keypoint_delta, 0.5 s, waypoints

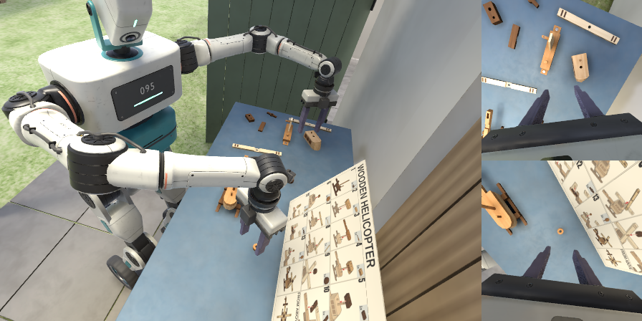R 97 625 350, 0 100 0, 57 0 -82, 57. L 345 620 856, 0 100 -3, 97 1 23, 64. Base. Camera 733, 7 69 72, 99 -11 0

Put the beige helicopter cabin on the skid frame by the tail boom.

R500500500500500500500500500 L558537552499499513501500503
